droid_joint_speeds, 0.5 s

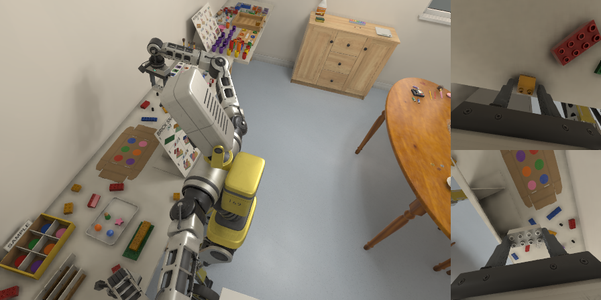R joints 130 49 -121 72 -66 99 -65, 490 -369 1123, 0 0 -100, 99 -13 0, 62. L joints 63 112 -106 129 69 -52 -153, 179 434 799, 0 0 -100, 6 -100 0, 47. Torso joints 399. Base. Camera -122 568 1892, 16 -65 -74, -93 -34 10

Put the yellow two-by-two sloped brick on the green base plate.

[0.00, 0.00, 0.00, 0.00, 0.00, 0.00, 0.00, 0.52, 0.00, 0.00, 0.00, 0.00, 0.00, 0.00, 0.00, 0.81, 0.000, 0.000, 0.000, 0.000]
